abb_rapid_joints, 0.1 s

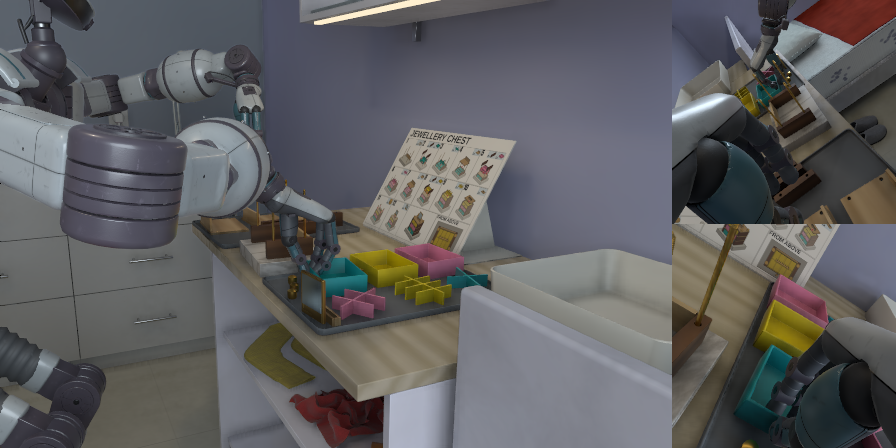R joints 116 53 -91 132 41 -75 76, 647 -107 44, 5 0 -100, 99 16 5, 0, tips 21 49 153, 34 67 155, 9 68 154. L joints 120 91 -72 114 127 -77 -54, 541 419 221, 1 -5 -100, -22 97 -5, 23, tips 22 -36 153, 34 -79 154, 9 -80 154. Torso joints 292. Base. Camera 529 -1208 388, 15 96 -23, 99 -15 0
T_ROB_R: MoveAbsJ [116.1,53.3,-91.0,132.2,41.2,-75.5,76.0], vmax, fine, tool0;
T_ROB_R: g_MoveTo 0.0;
T_ROB_R: Set_thumb [21.3,48.5,152.9];
T_ROB_R: Set_index [33.8,67.2,154.6];
T_ROB_R: Set_middle [8.6,67.8,154.0];
T_ROB_L: MoveAbsJ [120.3,90.9,-72.2,114.2,127.4,-76.9,-53.6], vmax, fine, tool0;
T_ROB_L: g_MoveTo 22.8;
T_ROB_L: Set_thumb [21.6,-36.3,152.9];
T_ROB_L: Set_index [33.5,-79.1,154.4];
T_ROB_L: Set_middle [8.8,-79.7,154.1];
Set_torso [291.5];
Set_base [0.0,0.0,0.0];

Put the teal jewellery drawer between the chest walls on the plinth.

T_ROB_R: MoveAbsJ [116.3,53.3,-90.8,132.3,41.6,-75.6,75.9], vmax, fine, tool0;
T_ROB_R: Set_thumb [24.3,71.0,144.1];
T_ROB_R: Set_index [31.0,56.4,149.9];
T_ROB_R: Set_middle [7.8,57.8,149.3];
T_ROB_L: g_MoveTo 23.2;
T_ROB_L: Set_thumb [21.3,-36.0,152.7];
T_ROB_L: Set_index [33.5,-79.2,154.4];
T_ROB_L: Set_middle [8.8,-79.1,154.1];
Set_base [0.0,-0.1,0.0];
